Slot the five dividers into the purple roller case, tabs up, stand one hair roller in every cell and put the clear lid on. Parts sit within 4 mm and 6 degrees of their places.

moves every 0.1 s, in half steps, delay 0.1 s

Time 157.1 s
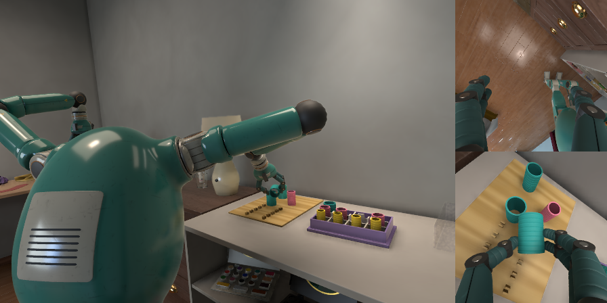C506 R545572524537579548592464488036t500473645i512526646m488526647e557500433 L341522544501600501599499483126t500575645i512426647m488426647e298478484

R548494495487452459500
R549500493482454460500
R548500495480456459500
R548500495476458458500
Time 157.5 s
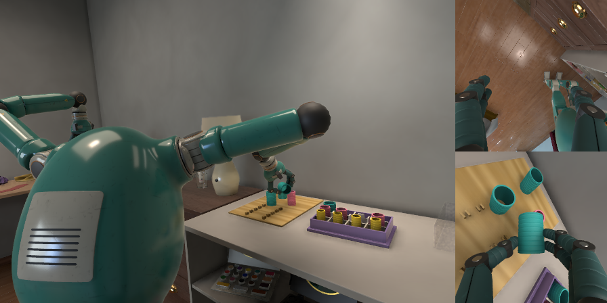C506 R556571523543573553576439523036t500473645i512526646m488526647e556501427 L341522544501600501599499483126t500575645i512426647m488426647e298478484

R546500493472458460500
R547500496469460461500
R547500496466464459500
R547500496463468459500
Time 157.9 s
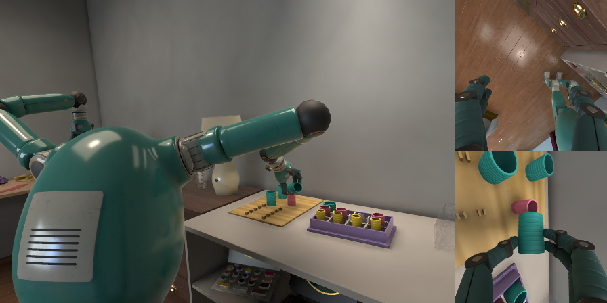C506 R566571522549571551543430556036t500473645i512526646m488526647e555500426 L341522544501600501599499483126t500575645i512426647m488426647e298478484

R545500495460470460500
R544500497457472460500
R547500496456476459500
R546500498454480460500
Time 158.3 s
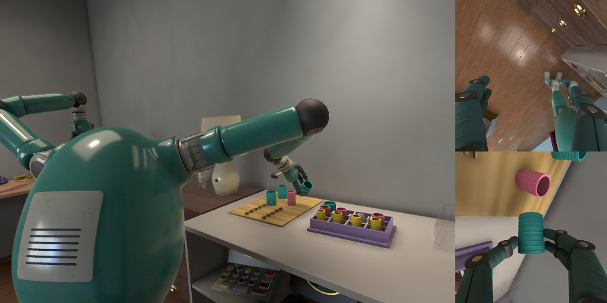C506 R576571521561568541509443582036t500473645i512526646m488526647e556499431 L341522544501600501599499483126t500575645i512426647m488426647e298478484

R546504498452484461500
R544514497450488460500
R544526497452492461500
R540538499454496465500
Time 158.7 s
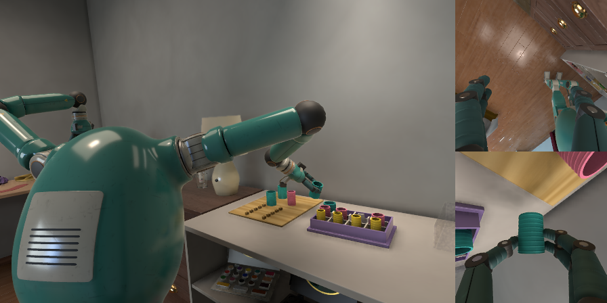C506 R586574520576560524488476596036t500473645i512526646m488526647e558500443 L341522544501600501599499483126t500575645i512426647m488426647e298478484

R534542500460498470500
R523534499473500479500e498514558
R513520499486500488500
R504506501
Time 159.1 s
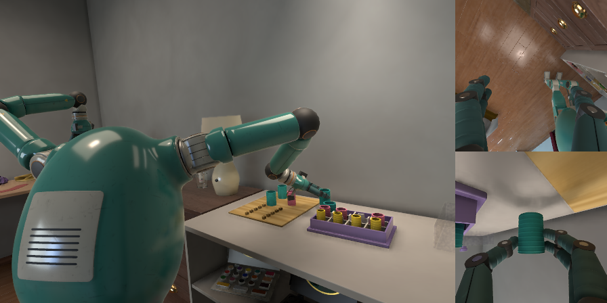C506 R592580520586550513485499599036t500473645i512526646m488526647e558504456 L341522544501600501599499483126t500575645i512426647m488426647e298478484

hold
hold
R500500500499500502500
hold
hold
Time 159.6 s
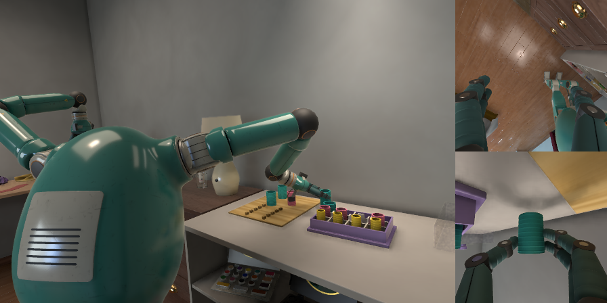C506 R592581520586550513485500599036t500473645i512526646m488526647e558504456 L341522544501600501599499483126t500575645i512426647m488426647e298478484

hold
R500504500499502502500
R502508501
R500510503498502503500
R502510501498502503500
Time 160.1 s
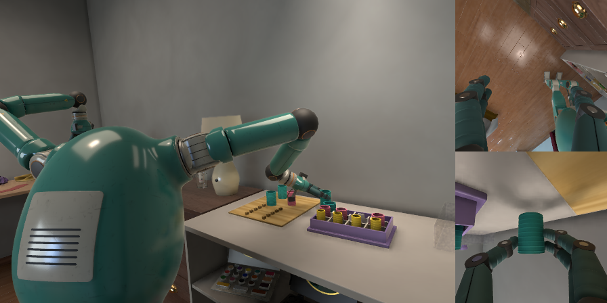C506 R593582520585551512486501599036t500473645i512526646m488526647e558504457 L341522544501600501599499483126t500575645i512426647m488426647e298478484

R502510501
R500512500497500500500
R500512500
R500510500
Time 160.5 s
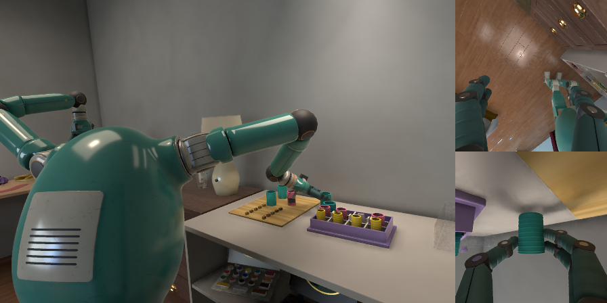C506 R593584520585552510486503599036t500473645i512526646m488526647e558505459 L341522544501600501599499483126t500575645i512426647m488426647e298478484

R500510500
R500510500
hold
hold
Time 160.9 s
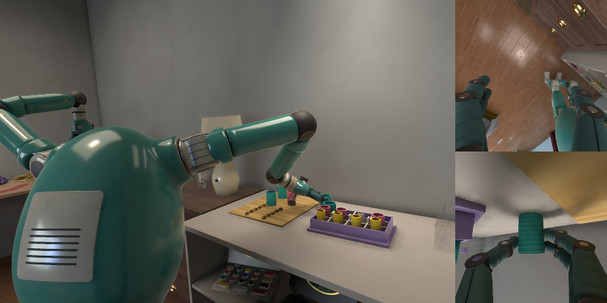C506 R593586520585552510487503599036t500473645i512526646m488526647e558506460 L341522544501600501599499483126t500575645i512426647m488426647e298478484

hold
R500502500
R500506500
R500508500
R500500500
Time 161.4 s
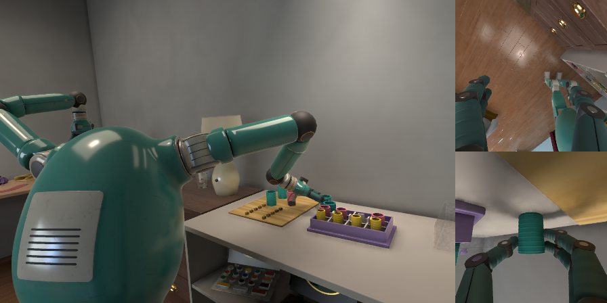C506 R593587520585552510487502599036t500473645i512526646m488526647e558506460 L341522544501600501599499483126t500575645i512426647m488426647e298478484

hold
hold
hold
hold
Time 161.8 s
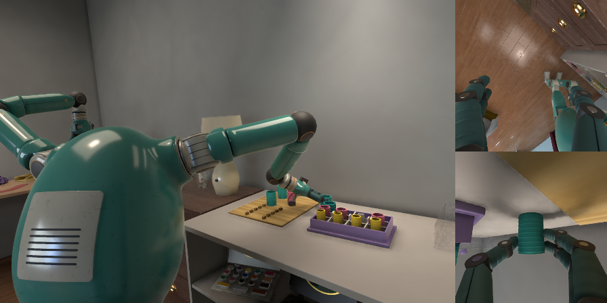C506 R593587520585552510486503599036t500473645i512526646m488526647e558506460 L341522544501600501599499483126t500575645i512426647m488426647e298478484

hold
Rt500516496
Rt500508499i500494499m500494499
Rt500500499i500501500m500501500
Rt500499500i500502500m500502500
Rt500498500i500503500m500503500
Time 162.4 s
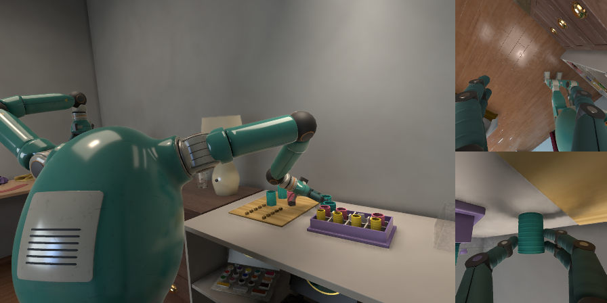C506 R593587520585552510487503599039t500471645i512527647m488528647e558506460 L341522544501600501599499483126t500575645i512426647m488426647e298478484

Rt500497500i500503500m500503500
Rt500497500i500503500m500503500
Ri500503500m500503500
Ri500501500m500501500
Rt500497500i500503500m500502500
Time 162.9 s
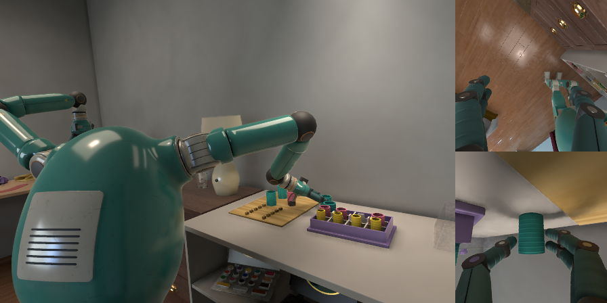C506 R593587520585552510486503599050t500466645i512533647m488533647e558506460 L341522544501600501599499483126t500575645i512426647m488426647e298478484

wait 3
R500482500503502502500
R500458500505506506500
R501442498510514517500
R504440498515522530500
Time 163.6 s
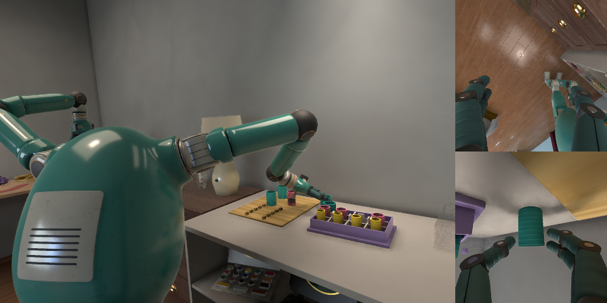C506 R593581520583555509489499599051t500465645i512533646m488533647e558503455 L341522544501600501599499483126t500575645i512426647m488426647e298478484

R506454499519528543500
R507478500520532548500
R507494500517534552500
R507498500516532553500
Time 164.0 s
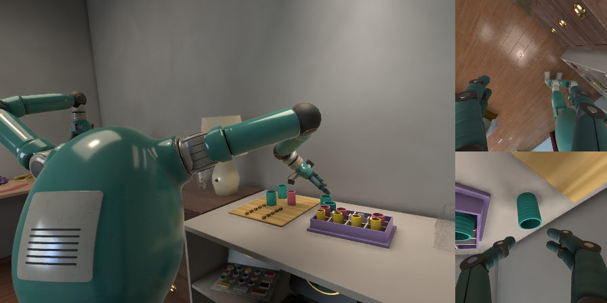C506 R593574520563578502514487598051t500465645i512533646m488533647e558500449 L341522544501600501599499483126t500575645i512426647m488426647e298478484

R507498497514530556500
R507498497511528557500
R506500499508524555500
R506500499507520552500
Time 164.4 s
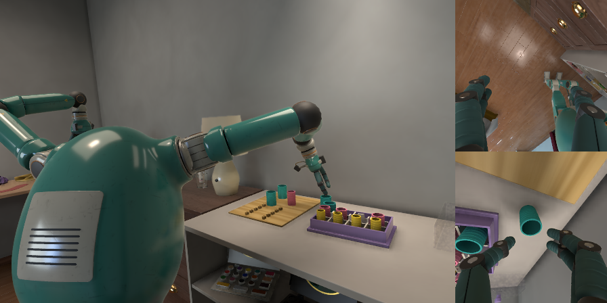C506 R594574520527596500540489591051t500465645i512533646m488533647e557500450 L341522544501600501599499483126t500575645i512426647m488426647e298478484

R504500501506514541500
R503500500503508524500
R500500500499504512500
R500500500499502504500
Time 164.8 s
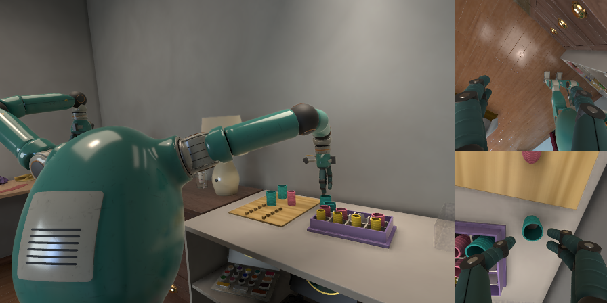C506 R595574520502600501550498587051t500465645i512533646m488533647e557501455 L341522544501600501599499483126t500575645i512426647m488426647e298478484

hold
hold
hold
R500504500
R502510501
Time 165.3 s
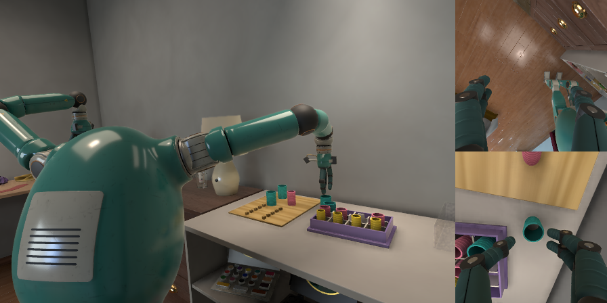C506 R595574520501600501550499587051t500465645i512533646m488533647e557501455 L341522544501600501599499483126t500575645i512426647m488426647e298478484

R503522502
R503532502501498498500t500504500i500496500m500495500
R502538501t500505500i500495500
R500536500t500505500i500495500m500494500
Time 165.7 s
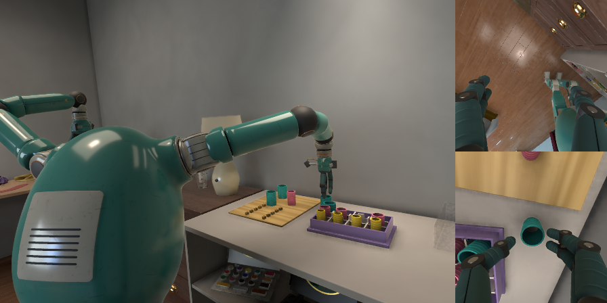C506 R595581520501600501549498587044t500469645i512530647m488529647e558503456 L341522544501600501599499483126t500575645i512426647m488426647e298478484

R500526500t500505500i500495500m500494500
R500514500t500505500i500495500m500494500e498498506
Rt500505500i500495500m500494500
Rt500503499i500498499m500497499
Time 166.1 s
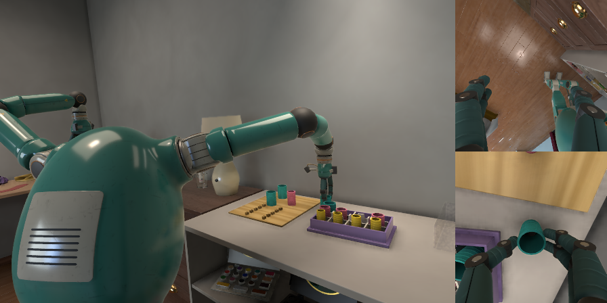C506 R595584520501600502549498587037t500472646i512527647m488525647e557503458 L341522544501600501599499483126t500575645i512426647m488426647e298478484

R500502500t500510497i500494498m500493497
Rt500516495i500489497m500488496
Rt500516495i500488497
Rt500516495i500487497m500487496
R500498500
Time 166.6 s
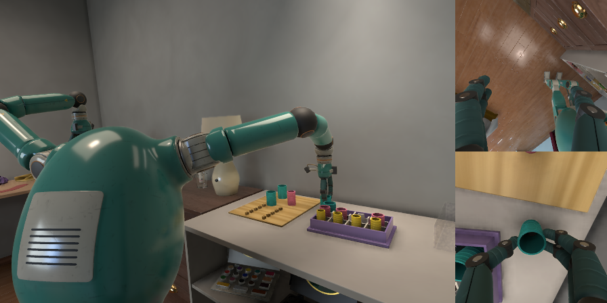C506 R595584520501600502549498587035t500473645i512526646m488524646e557503458 L341522544501600501599499483126t500575645i512426647m488426647e298478484

R500484500
R501464498500502500500
R501436488500510500500
R501414474500520500500
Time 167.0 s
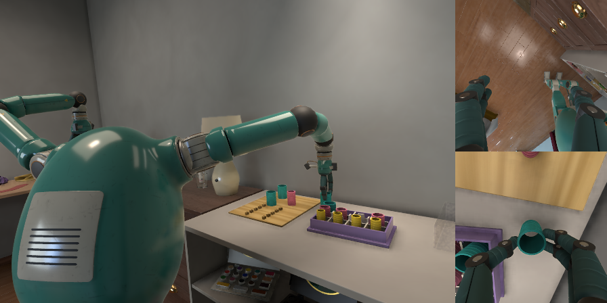C506 R595576519501600502552498586035t500473645i512526646m488524646e557501455 L341522544501600501599499483126t500575645i512426647m488426647e298478484

R504414449500540500500
R506432429500558500500
R508460415502568501500
R509486411500572503500
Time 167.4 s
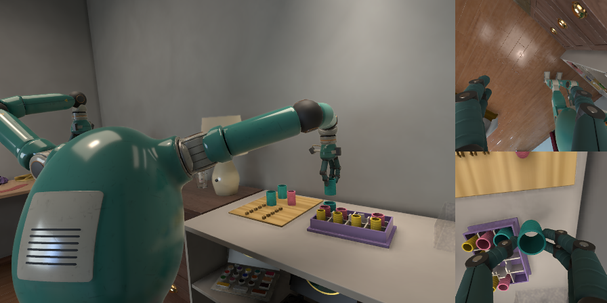C506 R597562505502600502580497560035t500473645i512526646m488524646e557498440 L341522544501600501599499483126t500575645i512426647m488426647e298478484

R510498409499574502500
R509502411500572500500e489504429
R506506426500562500500
R505512445499546502500
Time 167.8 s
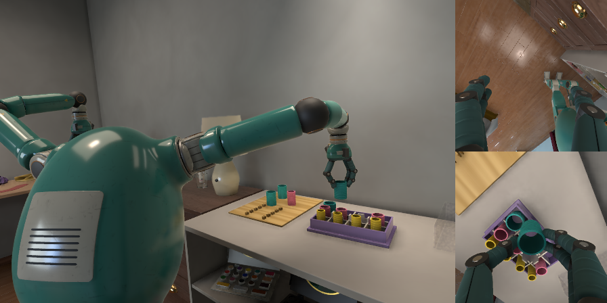C506 R598562487502600501599498513035t500473645i512526646m488524646e555499425 L341522544501600501599499483126t500575645i512426647m488426647e298478484

R505518469499526502500
R501520488500510500500
R500516497
R500510500
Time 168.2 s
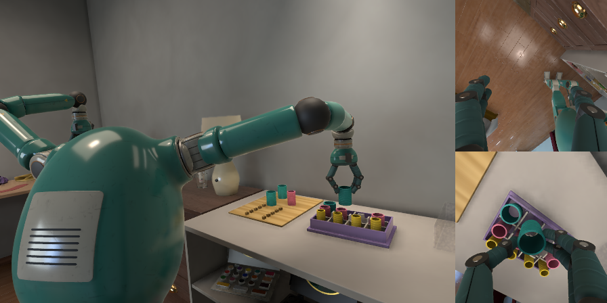C506 R599566483502600500600498501035t500473645i512526646m488524646e554498422 L341522544501600501599499483126t500575645i512426647m488426647e298478484

R502504501500500500500
hold
R500500500
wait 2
R500504500
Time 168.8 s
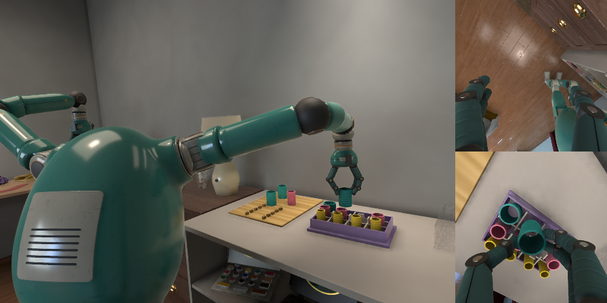C506 R599566483502600500600498501035t500473645i512526646m488524646e554498422 L341522544501600501599499483126t500575645i512426647m488426647e298478484

R500510500
R499520502
R499532502
R500540500
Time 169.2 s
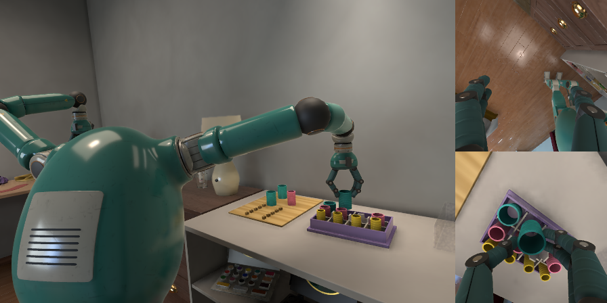C506 R599571483501600500600499501035t500473645i512526646m488524646e554499423 L341522544501600501599499483126t500575645i512426647m488426647e298478484

R503542500
R501542498
R500538500
R500526500
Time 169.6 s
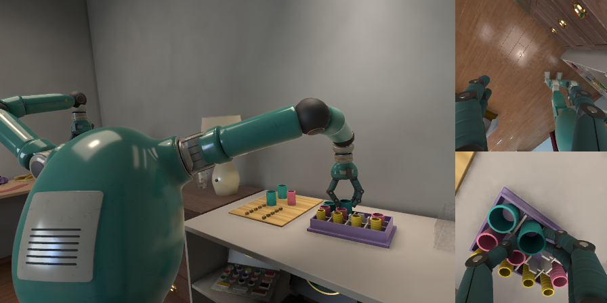C506 R599579483501600500600499500035t500473645i512526646m488524646e555499425 L341522544501600501599499483126t500575645i512426647m488426647e298478484

R500512500
R500504500
hold
hold
